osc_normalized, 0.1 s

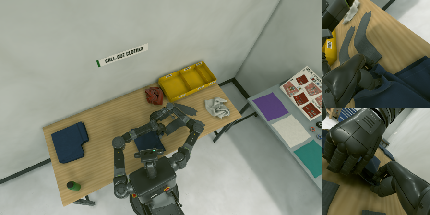R 496 -246 36, 0 37 -93, 0 93 37, 16, tips 14 29 125, 21 61 125, 4 61 125, -12 60 122, -28 62 109. L 375 -244 36, 0 22 -97, 1 97 22, 16, tips 14 -30 125, 21 -60 125, 4 -62 125, -12 -61 121, -28 -62 109. Base. Camera -162 100 1736, 40 -25 -88, -46 -89 4

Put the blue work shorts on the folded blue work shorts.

[0.000, -0.013, 0.001, -0.059, 0.000, 0.001, 0.57, 0.000, 0.000, 0.000, -0.001, 0.006, 0.000, 0.000, 0.006, 0.001, 0.000, 0.007, 0.000, 0.000, 0.010, 0.000, 0.000, -0.013, 0.000, -0.047, 0.003, -0.001, 0.52, 0.007, -0.007, -0.002, 0.001, -0.013, 0.005, 0.000, -0.007, 0.000, -0.001, -0.013, 0.000, 0.000, -0.012, 0.000, 0.000, 0.000, 0.000]
